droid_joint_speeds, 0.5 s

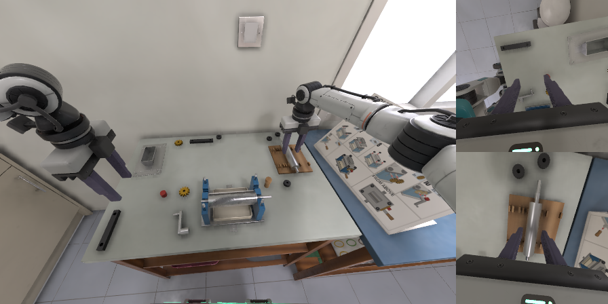R joints 84 24 -93 45 86 -84 17, 625 -277 59, 0 -7 -100, 8 -99 7, 46. L joints 112 67 -106 122 -80 90 -32, 372 291 177, 0 0 -100, 100 7 0, 60. Torso joints 363. Base. Head 0 46. Camera 151 0 533, 70 0 -72, 0 -100 0

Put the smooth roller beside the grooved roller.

[-0.09, -0.01, 0.01, -0.03, -0.04, 0.10, -0.01, 0.64, 0.00, 0.00, 0.00, 0.00, 0.00, 0.00, 0.00, 0.53, 0.002, 0.000, 0.000, 0.000, 0.00, 0.00]
